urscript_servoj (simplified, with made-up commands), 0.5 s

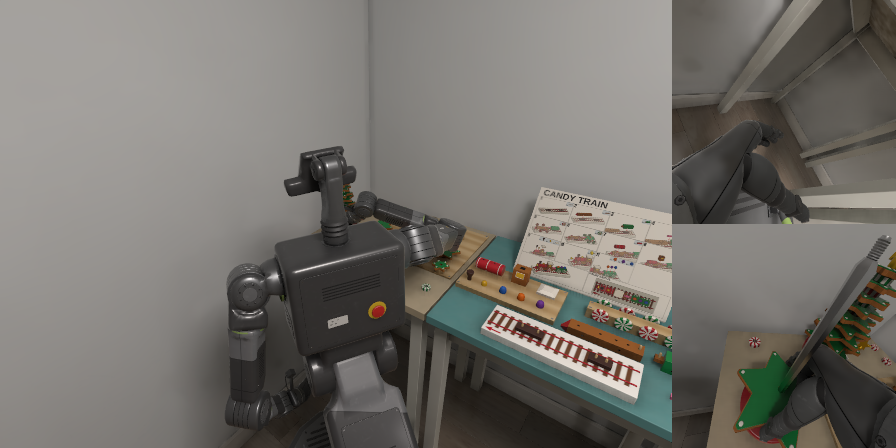R joints 56 51 -48 125 50 -78 68, 467 -147 914, 1 33 -94, 100 -1 1, 66, tips 15 -8 124, 15 100 125, 6 45 63, -10 43 56, -22 42 51. L joints -12 13 -29 62 127 -38 -47, 180 0 494, -18 -96 -22, -94 10 33, 96, tips 15 12 123, 21 -106 124, 4 -106 125, -13 -107 122, -28 -104 102. Torso joints 238. Base. Camera -709 231 1670, 83 -27 -49, -33 -94 -6
right: servoj([0.9855, 0.8878, -0.8381, 2.1866, 0.8726, -1.3657, 1.1809])
right: rq_move(81)
right: set_thumb([0.015, -0.008, 0.124])
right: set_index([0.015, 0.100, 0.125])
right: set_middle([0.006, 0.045, 0.063])
right: set_ring([-0.010, 0.043, 0.056])
right: set_little([-0.022, 0.042, 0.051])
left: servoj([-0.2177, 0.2253, -0.5082, 1.0760, 2.2190, -0.6706, -0.8148])
left: rq_move(0)
left: set_thumb([0.015, 0.012, 0.123])
left: set_index([0.021, -0.106, 0.124])
left: set_middle([0.004, -0.106, 0.125])
left: set_ring([-0.013, -0.107, 0.122])
left: set_little([-0.028, -0.104, 0.102])
set_torso([0.238])
set_base([0.000, 0.000, 0.0000])

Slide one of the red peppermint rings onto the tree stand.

right: servoj([1.0563, 0.9256, -0.7710, 2.1776, 0.9815, -1.4284, 1.1690])
right: rq_move(73)
right: set_thumb([0.015, -0.010, 0.124])
right: set_index([0.015, 0.103, 0.124])
right: set_middle([0.006, 0.043, 0.069])
right: set_ring([-0.010, 0.042, 0.060])
right: set_little([-0.022, 0.041, 0.054])
set_base([0.000, 0.000, 0.0005])
